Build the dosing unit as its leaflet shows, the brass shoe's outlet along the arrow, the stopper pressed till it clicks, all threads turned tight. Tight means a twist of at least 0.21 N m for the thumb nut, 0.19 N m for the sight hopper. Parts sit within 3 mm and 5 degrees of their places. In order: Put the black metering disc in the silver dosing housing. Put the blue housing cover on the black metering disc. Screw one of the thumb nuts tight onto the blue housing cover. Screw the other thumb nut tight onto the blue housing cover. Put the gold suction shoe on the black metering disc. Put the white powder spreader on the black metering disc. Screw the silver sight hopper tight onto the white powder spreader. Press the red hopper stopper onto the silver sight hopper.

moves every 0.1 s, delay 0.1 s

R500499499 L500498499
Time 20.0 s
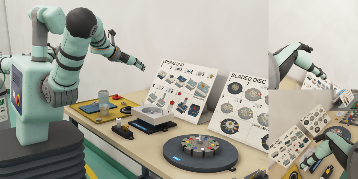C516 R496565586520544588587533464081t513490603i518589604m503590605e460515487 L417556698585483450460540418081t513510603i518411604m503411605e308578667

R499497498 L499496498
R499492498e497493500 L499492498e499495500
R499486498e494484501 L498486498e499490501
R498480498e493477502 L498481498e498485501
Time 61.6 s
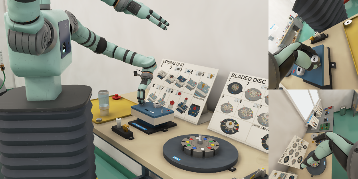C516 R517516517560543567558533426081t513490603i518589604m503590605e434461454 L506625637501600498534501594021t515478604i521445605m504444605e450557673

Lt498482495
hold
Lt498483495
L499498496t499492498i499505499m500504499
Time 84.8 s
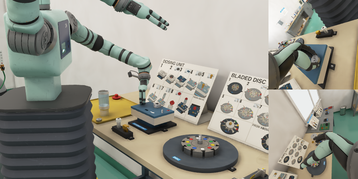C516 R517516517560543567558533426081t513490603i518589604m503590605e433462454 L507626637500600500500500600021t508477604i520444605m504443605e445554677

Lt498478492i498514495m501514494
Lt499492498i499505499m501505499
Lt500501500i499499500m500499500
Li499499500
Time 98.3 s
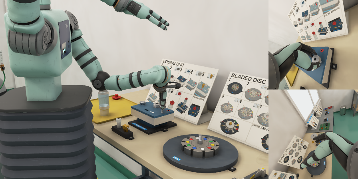C516 R517516517560543567558533426081t513490603i518589604m503590605e433462454 L530621605499600500494500400022t513478604i521443605m505444605e458589604

hold
hold
hold
L498498501
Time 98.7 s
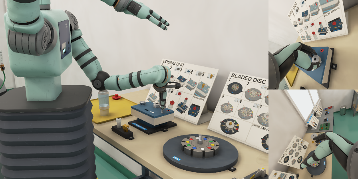C516 R517516517560543567558533426081t513490603i518589604m503590605e433461454 L530621605500600500494500400022t513478604i521443605m505444605e458589605

hold
L498499501t502483495i498510497m500508498
hold
hold
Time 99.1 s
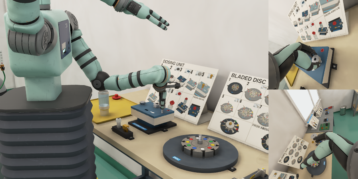C516 R517516517560543567558533426081t513490603i518589604m503590605e433461454 L530621605500600500494500400022t513478604i521443605m505443605e458589605

L499499501501500498500
L498500501502501497500
L498500501501508498500
L499499501500517499500
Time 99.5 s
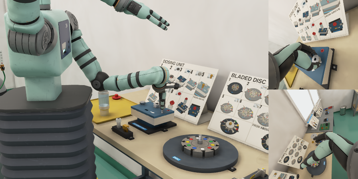C516 R517516517560543567558533426081t513490603i518589604m503590605e433461454 L530621605502600502492502400022t513478604i521443605m506444605e457590606

L500500502500533499500e493503550
L500502502500547500500
L498503502499553501500e496483581
L498503502499555501500
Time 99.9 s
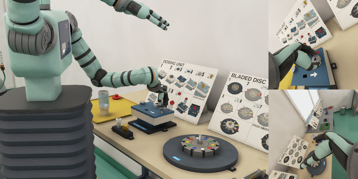C516 R517515517560543567559533426081t513490603i518589604m503590605e433461454 L530622605504600501433503426022t514478604i521443605m506444605e454588634

L498505502499555501500
L499504501499555501500
L500502500499555501500e504456549
L499501500498555501500
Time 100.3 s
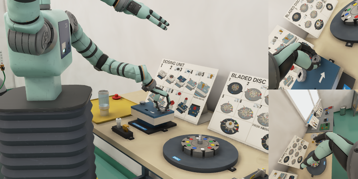C516 R517516517560543567559533426081t513490603i518589604m503590605e433461454 L530625606502600499400502490022t514478604i521443605m506444605e454576655

L498501500498554501500
L498501500498553501500e526450515
L499501501499547501500
L501500502499541500500m500510496
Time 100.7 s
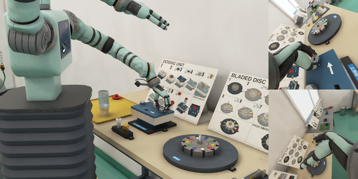C516 R517516517560543567558533426081t513490603i518589604m503590605e433461454 L529625606499600498424501565022t512477604i521443605m505442605e461556667

L501500501500542500500
L500500500500548500500
L500500500499553501500
L500500500499555501500
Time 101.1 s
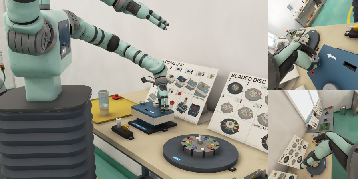C516 R517516517560543567558533426081t513490603i518589604m503590605e433461454 L530625606498600499482500598022t514477604i521443605m505443605e469553662

L499500499499550500500
L499499499500536500500
L499499499500522500500
L498499500500511500500
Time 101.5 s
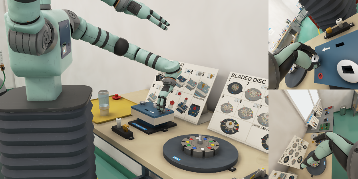C516 R517516517560543567558533426081t513490603i518589604m503590605e433461454 L530625606498600499544502590022t515477604i521443605m505443605e479556647

Lt499484495m500509497
hold
hold
L496499496501500499500t500489497i498506498m500506498
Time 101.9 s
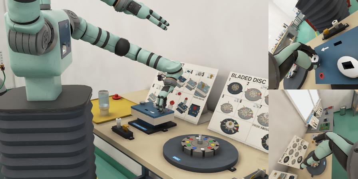C516 R517516517560543567558533426081t513490603i518589604m503590605e433461454 L530625606497600499549502587022t513478604i521443605m505443605e481556644

L495499492501500497500t501497500i500501500m500502500
L498498489t501499500i500498500m500498500
L501498487t501498500i501496501m500496501
L501499485t499497499i501496500m500495500e506499490
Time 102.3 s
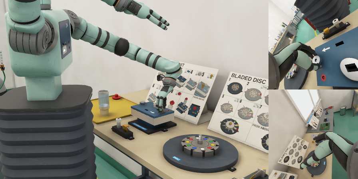C516 R517515518560543567559533426081t513490603i518589604m503590605e433461454 L530625604500600501549499587029t515485605i520444605m505444605e480556646

L499499483t499495499i500496500m500496500
L494498484t499493499i500496500m500496500
L489498487t501490499
L486499494t505487498
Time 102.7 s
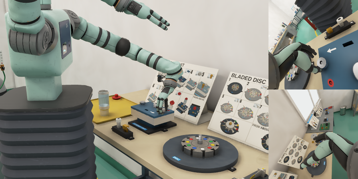C516 R518516517560543567558533426081t513490603i518589604m503590605e433461454 L530625598500600501550499587040t508491604i521439605m505439605e482555644

L484499500t508487499
L485498506t511490499
L488498510t513495500
L494499513t510501500
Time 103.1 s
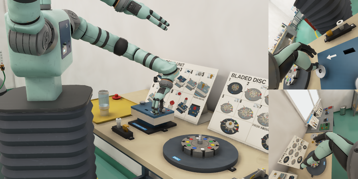C516 R517516517560543567559533426081t513490603i518589604m503590605e433461454 L524625598500600501550499587025t512475602i521438605m505438605e479556648

L501499513t505503501
L506499511t498506501
L509499507t495507502
L510499502t494506501i499499500m500499500
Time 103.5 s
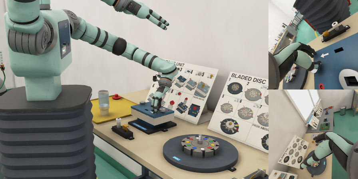C516 R517516518560543567559533426081t513490603i518589604m503590605e433461454 L525625604500600500549500587028t519479603i521438605m505438605e478556650

L511498498t493506501
L510498493t492504500
L508498489t492501500
L504498487t493497500
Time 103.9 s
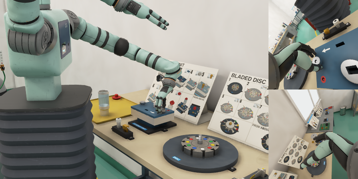C516 R517515518560543567559533426081t513490603i518589604m503590605e433461454 L529625603500600500549500587039t515489604i520437605m505437605e480556646

L499498486t495495500
L493498488t499494500
L489499491t501494500
L487499497t504494500
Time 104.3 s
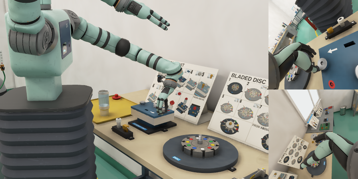C516 R517516517560543567558533426081t513490603i518589604m503590605e433461454 L529625598500600501549500587038t506487604i520437605m505437605e481556643

L486499501t507494500
L487499506t510495500
L489499511t511499500
L494500514t511504501e496497509
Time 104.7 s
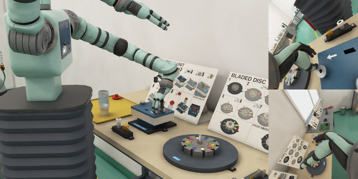C516 R517516517560543567558533426081t513490603i518589604m503590605e433461454 L524625598500600501550499587027t508476603i520437605m505437605e479556647

L499501516t509508501e499497505
L505501514t506510502
L510500510t502511502
L512499504t497506501
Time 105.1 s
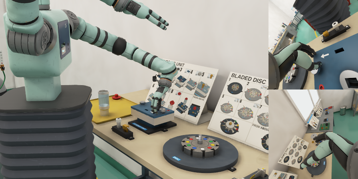C516 R517515517560543567559533426081t513490603i518589604m503590605e433462454 L525626603500600500549500587032t519481604i520437605m505437605e478555650

L511498499t495504500
L508498493t494500500
L506497490t495498500
L502497488t495496500
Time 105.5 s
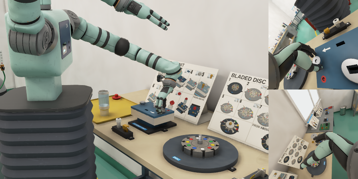C516 R517516517560543567558533426081t513490603i518589604m503590605e433462454 L530626603500600500549500587040t516489605i520437605m505437605e480555645

L498498487t495494499
L494499487t497491499
L489499490t500489499
L486498495t503488499
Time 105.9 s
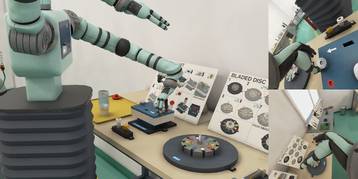C516 R517516517560543567558533426081t513490603i518589604m503590605e433462454 L529626598500600500550500587040t507490604i520437605m505437605e482556643

L485498500t507489499
L486499506t510492500
L488500511t511497501
L493500514t510502501
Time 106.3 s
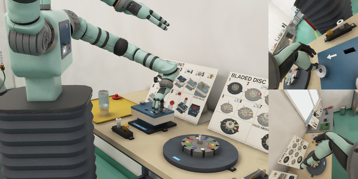C516 R517516517560543567559533426081t513490603i518589604m503590605e433462454 L524625598500600501550499587026t509475602i520437605m505437605e479556648

L500500515t507506502
L505501513t504508502
L509500509t500509502
L511499504t497510501
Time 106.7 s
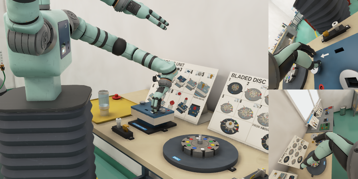C516 R517515517560543567559533426081t513490603i518589604m503590605e433462454 L525626603500600500549500587028t519478604i520437605m505437605e478556650

L511498498t496508500
L509498493t494506500
L506498490t493502500
L502498488t494499500
